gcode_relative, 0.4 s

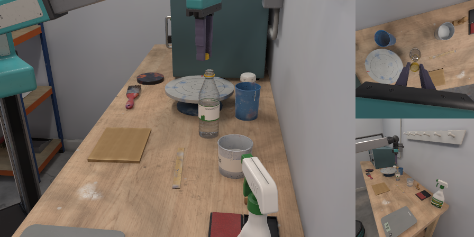R 641 565 259, 0 0 -100, 40 -92 0, 31. Camera 1464 -141 572, -73 53 -43, 60 80 -3

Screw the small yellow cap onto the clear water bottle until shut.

G91 G1 X13.5 Y4.6 Z-14.3 A0.2 B-0.2 C6.1 S0.0
